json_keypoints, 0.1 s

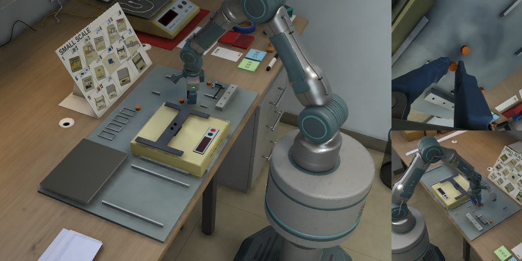R 563 -133 48, 11 -18 -98, 51 -83 21, 16. Base. Camera -149 1273 1259, 33 -67 -66, -89 -45 1
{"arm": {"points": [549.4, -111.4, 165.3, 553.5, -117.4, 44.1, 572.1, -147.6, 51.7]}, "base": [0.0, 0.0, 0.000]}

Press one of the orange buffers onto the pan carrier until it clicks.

{"arm": {"points": [560.2, -81.5, 200.2, 568.1, -94.3, 80.7, 579.3, -110.4, 84.8]}, "base": [-0.1, -0.1, 0.000]}
